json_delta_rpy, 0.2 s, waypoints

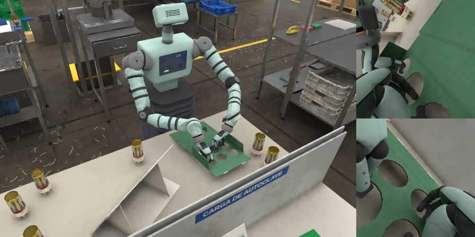R 589 -73 24, 10 0 -99, 99 4 10, 25, tips 13 13 90, 14 65 92, 5 37 62. L 550 37 28, 20 -1 -98, -2 100 -2, 6, tips 15 -25 91, 15 -50 92, 5 -37 57. Base. Camera 1389 -705 1088, -69 39 -61, 50 87 0

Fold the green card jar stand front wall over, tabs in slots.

{"right": {"position": {"x": 0.8, "y": 0.1, "z": -5.5}, "rotation": {"roll": 0.1, "pitch": -0.1, "yaw": 0.0}, "grip": 0.24, "thumb": {"thumb_x": 0.7, "thumb_y": 3.5, "thumb_z": 0.3}, "index": {"index_x": 0.0, "index_y": -5.1, "index_z": 0.0}, "middle": {"middle_x": 0.0, "middle_y": -0.1, "middle_z": -0.2}}, "left": {"position": {"x": 0.0, "y": 0.0, "z": 0.2}, "grip": 0.00, "thumb": {"thumb_x": -0.2, "thumb_y": -3.6, "thumb_z": -1.5}, "index": {"index_x": 0.3, "index_y": 3.0, "index_z": -1.8}, "middle": {"middle_x": 0.0, "middle_y": -0.1, "middle_z": -0.4}}}
